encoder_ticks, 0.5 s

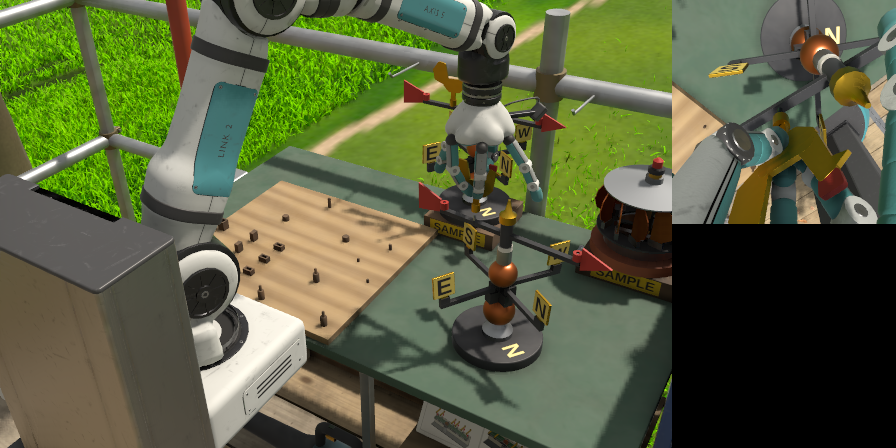R joints 20 18 99 -3 66 169, 548 -183 297, -5 -3 -100, -99 12 5, 2, tips 0 -9 147, 92 -30 144, 6 6 149, -6 8 147, -90 -29 145. Torso joints 652. Base. Camera -421 -590 901, 68 49 -54, 56 -83 -5
2271,2248,3170,2019,2795,3965,2,0,-9,147,92,-30,144,6,6,149,-6,8,147,-90,-29,145,652,0,0,2048

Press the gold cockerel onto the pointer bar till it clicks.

2266,2255,3171,2012,2792,3949,0,1,1,141,92,-30,144,-1,-5,142,1,0,141,-90,-29,145,652,0,0,2048
